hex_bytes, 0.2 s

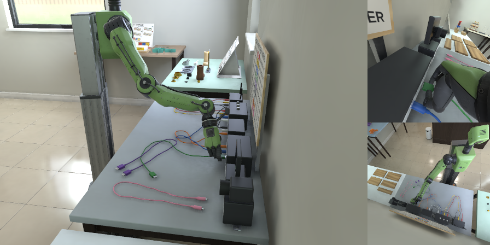R 153 628 1041, 30 95 -1, -15 3 -99, 7, tips 15 32 106, 18 62 109, 6 45 63, -10 43 55. Base. Camera 663, 0 41 91, 100 0 0

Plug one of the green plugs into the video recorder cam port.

8068018038028007FEFFF8008008008008008008008008008008008007FF8007FD
